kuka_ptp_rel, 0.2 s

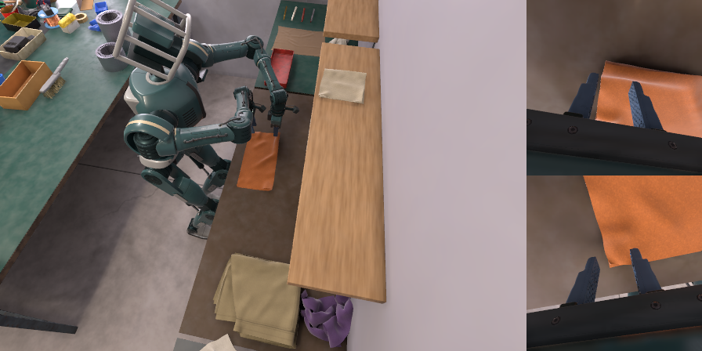R joints 86 -21 -109 83 77 -79 107, 322 171 827, 23 -5 -97, 1 -100 6, 40. L joints 77 44 -93 104 79 -77 -119, 439 172 826, 0 -5 -100, 0 -100 5, 40. Torso joints 369. Base. Camera 536 -771 1929, -9 52 -85, 99 17 0

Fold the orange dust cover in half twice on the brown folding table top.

R: PTP_REL {A1 -2.23, A2 0.06, A3 -0.04, A4 -0.88, A5 -1.89, A6 -0.49, A7 -0.24}
L: PTP_REL {A1 -0.87, A2 -0.34, A3 -0.57, A4 -0.68, A5 -0.87, A6 0.95, A7 -0.03}
